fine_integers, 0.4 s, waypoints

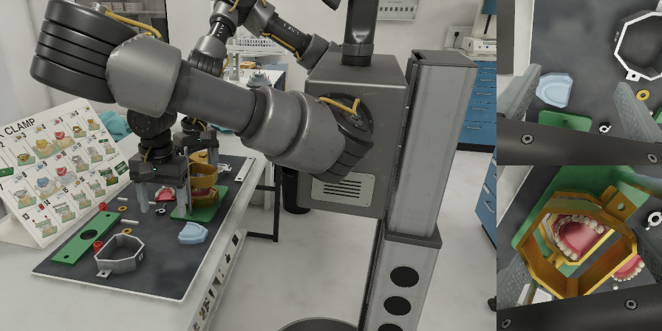R 436 2 936, 0 0 -100, 56 83 0, 103. L 412 236 964, 0 0 -100, 100 6 0, 76. Base. Camera 46 827 1386, 26 -87 -43, -96 -28 0
43628,167,93613,-9168,-30029,29,10316,41193,23621,96411,-21557,-22837,15,7629,0,0,0

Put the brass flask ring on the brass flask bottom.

43542,260,92707,-9223,-30032,31,9333,41114,23644,96443,-21580,-22805,3,7629,1,0,-4
